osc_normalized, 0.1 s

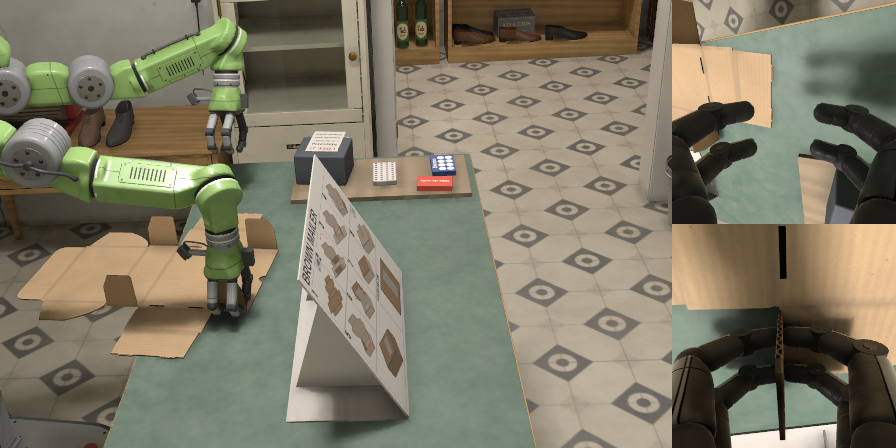R 661 -97 5, 0 0 -100, 2 100 0, 0, tips 18 -9 130, 18 5 129, -18 5 130, -18 -9 130. L 534 341 120, -1 -34 -94, 1 94 -34, 46, tips 18 31 131, 18 -31 131, -18 -31 131, -18 32 131. Base. Camera 1163 -1415 949, -19 85 -49, 98 18 -6

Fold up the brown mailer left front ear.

[0.000, 0.000, 0.000, 0.000, 0.000, 0.000, 1.00, 0.000, 0.000, 0.000, 0.000, 0.000, 0.000, 0.000, 0.000, 0.000, 0.000, 0.000, 0.000, 0.000, 0.000, 0.000, 0.000, 0.000, 0.000, 0.27, 0.000, 0.000, 0.000, 0.000, 0.000, 0.000, 0.000, 0.000, 0.000, 0.000, 0.000, 0.000, -0.022, 0.133, -0.019]
